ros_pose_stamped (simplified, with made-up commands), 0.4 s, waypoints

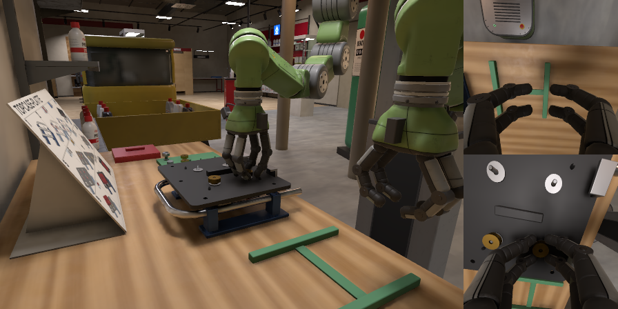R 503 1 85, 0 0 -100, -98 -21 0, 12, tips 19 -14 147, 18 14 146, -18 14 146, -18 -14 147. L 433 311 112, 0 0 -100, -1 100 0, 24, tips 18 20 131, 18 -20 131, -18 -20 131, -18 20 130. Base. Camera 818 536 302, -44 -85 -28, -89 46 0
right_pose: {position: {x: 0.5029, y: 0.0007, z: 0.0855}, orientation: {x: 0.777, y: -0.629, z: -0.002, w: 0.000}}
right_gripper: {position: 0.0120}
right_thumb: {thumb_x: 0.0185, thumb_y: -0.0140, thumb_z: 0.1467}
right_index: {index_x: 0.0184, index_y: 0.0141, index_z: 0.1462}
right_middle: {middle_x: -0.0184, middle_y: 0.0137, middle_z: 0.1460}
right_ring: {ring_x: -0.0184, ring_y: -0.0145, ring_z: 0.1465}
left_pose: {position: {x: 0.4328, y: 0.3110, z: 0.1124}, orientation: {x: -0.005, y: 1.000, z: 0.001, w: 0.000}}
left_gripper: {position: 0.0242}
left_thumb: {thumb_x: 0.0184, thumb_y: 0.0200, thumb_z: 0.1306}
left_index: {index_x: 0.0184, index_y: -0.0202, index_z: 0.1307}
left_middle: {middle_x: -0.0184, middle_y: -0.0200, middle_z: 0.1306}
left_ring: {ring_x: -0.0184, ring_y: 0.0204, ring_z: 0.1303}
base: {forward: 0.0000, left: 0.0000, turn_left: 0.000}

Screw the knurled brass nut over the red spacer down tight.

right_pose: {position: {x: 0.5030, y: 0.0009, z: 0.0855}, orientation: {x: 0.982, y: -0.188, z: 0.001, w: 0.001}}
right_gripper: {position: 0.0121}
right_thumb: {thumb_x: 0.0193, thumb_y: -0.0147, thumb_z: 0.1465}
right_index: {index_x: 0.0184, index_y: 0.0141, index_z: 0.1463}
right_middle: {middle_x: -0.0184, middle_y: 0.0148, middle_z: 0.1463}
right_ring: {ring_x: -0.0184, ring_y: -0.0148, ring_z: 0.1462}
left_gripper: {position: 0.0243}
left_thumb: {thumb_x: 0.0184, thumb_y: 0.0208, thumb_z: 0.1301}
left_index: {index_x: 0.0184, index_y: -0.0204, index_z: 0.1309}
left_middle: {middle_x: -0.0184, middle_y: -0.0207, middle_z: 0.1305}
left_ring: {ring_x: -0.0184, ring_y: 0.0210, ring_z: 0.1304}
base: {forward: -0.0001, left: -0.0001, turn_left: 0.000}
